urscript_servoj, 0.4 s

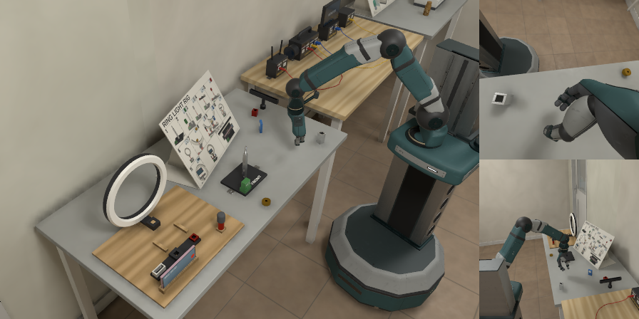R joints 49 34 97 56 -99, 348 -382 79, -44 -40 -80, 46 67 -58, 44, tips 15 17 124, 21 76 126, 4 76 125. Torso joints 519. Base. Camera 1494 499 1148, -52 -55 -65, -75 66 3
servoj([0.8506, 0.5851, 1.6967, 0.9698, -1.7336])
rq_move(137)
set_thumb([0.015, 0.017, 0.124])
set_index([0.021, 0.076, 0.126])
set_middle([0.004, 0.076, 0.125])
set_torso([0.519])
set_base([0.000, 0.000, 0.0000])

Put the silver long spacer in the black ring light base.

servoj([0.8819, 0.7242, 1.5204, 1.3032, -1.8635])
rq_move(136)
set_base([0.000, 0.000, -0.0002])
